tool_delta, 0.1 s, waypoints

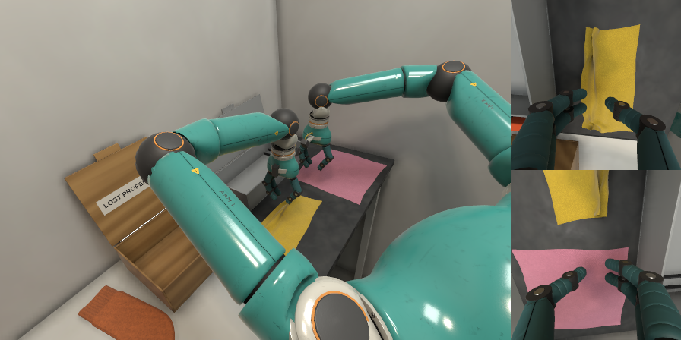R 141 509 727, -6 100 4, -79 -7 61, 26, tips 0 -22 146, 12 21 147, -12 21 147. L 23 507 576, -6 100 4, 79 7 -61, 25, tips 0 22 145, 12 -21 147, -12 -21 146. Base. Camera 1392, -6 57 82, 99 11 0

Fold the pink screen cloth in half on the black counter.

R449487484492499500501t500500500i500500500m500500500 L553513484499501500499t500500500i500499500m500500500 B500500500
